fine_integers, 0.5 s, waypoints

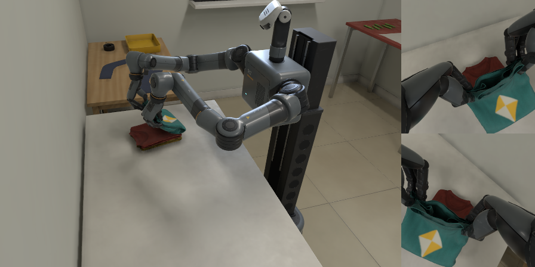R 580 -211 919, -51 11 -85, 85 19 -49, 3, tips 16 32 125, 24 50 125, 6 51 125, -13 47 121. L 549 -78 923, -41 -32 -86, -86 -17 48, 2, tips 15 -31 125, 24 -49 124, 6 -51 125, -13 -47 121. Base. Camera 739 1066 1671, -26 -77 -58, -95 31 2
58013,-21088,91946,-17051,-20056,3470,268,1582,3159,12459,2376,5039,12492,560,5114,12492,-1260,4746,12115,54914,-7839,92262,20642,-15928,-1779,243,1531,-3125,12483,2363,-4889,12438,560,-5147,12481,-1258,-4736,12133,0,0,0

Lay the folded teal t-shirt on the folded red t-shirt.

60850,-20565,88419,-16707,-19389,4478,0,1876,5265,11774,2293,3940,12031,560,4549,12219,-1214,4745,12114,57898,-7173,88584,20089,-15301,-2654,0,1881,-5429,11767,2293,-3942,12041,560,-4566,12201,-1212,-4727,12128,16,0,5
